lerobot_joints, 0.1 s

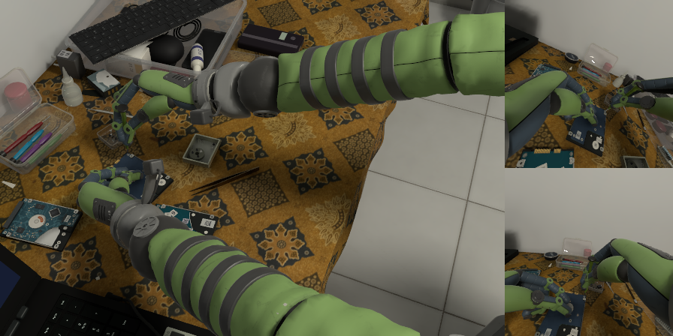R joints -38 76 -49 64 -4 -8 63, 933 15 798, 50 32 -81, 86 -31 41, 0, tips 15 39 146, 23 46 143, 5 52 144. L joints 10 67 21 62 52 5 -32, 915 59 759, 23 -79 -57, -95 -30 4, 0, tips 15 -31 146, 20 -51 143, 1 -33 81. Torso joints 313. Camera 531 489 1453, 24 -58 -78, -92 -38 0
{"right_j1.pos": -38.3, "right_j2.pos": 75.9, "right_j3.pos": -49.2, "right_j4.pos": 64.0, "right_j5.pos": -4.0, "right_j6.pos": -7.9, "right_j7.pos": 62.9, "right_grip.pos": 0, "right_thumb_x.pos": 15.5, "right_thumb_y.pos": 39.0, "right_thumb_z.pos": 145.7, "right_index_x.pos": 22.7, "right_index_y.pos": 46.0, "right_index_z.pos": 142.7, "right_middle_x.pos": 5.5, "right_middle_y.pos": 51.8, "right_middle_z.pos": 143.6, "left_j1.pos": 10.2, "left_j2.pos": 67.2, "left_j3.pos": 20.7, "left_j4.pos": 62.4, "left_j5.pos": 52.0, "left_j6.pos": 5.1, "left_j7.pos": -32.2, "left_grip.pos": 0, "left_thumb_x.pos": 14.7, "left_thumb_y.pos": -30.9, "left_thumb_z.pos": 146.1, "left_index_x.pos": 20.4, "left_index_y.pos": -50.6, "left_index_z.pos": 143.5, "left_middle_x.pos": 0.6, "left_middle_y.pos": -33.0, "left_middle_z.pos": 81.3, "t1.pos": 312.6}

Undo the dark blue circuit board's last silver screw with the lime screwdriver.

{"right_j1.pos": -38.1, "right_j2.pos": 76.0, "right_j3.pos": -49.0, "right_j4.pos": 63.9, "right_j5.pos": -4.1, "right_j6.pos": -7.7, "right_j7.pos": 62.9, "right_grip.pos": 0, "right_thumb_x.pos": 15.7, "right_thumb_y.pos": 55.4, "right_thumb_z.pos": 143.2, "right_index_x.pos": 21.4, "right_index_y.pos": 40.7, "right_index_z.pos": 140.4, "right_middle_x.pos": 5.4, "right_middle_y.pos": 37.7, "right_middle_z.pos": 136.6, "left_j1.pos": 10.4, "left_j2.pos": 67.4, "left_j3.pos": 20.9, "left_j4.pos": 62.4, "left_j5.pos": 51.9, "left_j6.pos": 5.0, "left_j7.pos": -32.4, "left_grip.pos": 0, "left_thumb_x.pos": 11.1, "left_thumb_y.pos": -28.5, "left_thumb_z.pos": 145.9, "left_index_x.pos": 20.3, "left_index_y.pos": -50.4, "left_index_z.pos": 144.2, "left_middle_x.pos": 0.2, "left_middle_y.pos": -33.5, "left_middle_z.pos": 81.4, "t1.pos": 312.2}
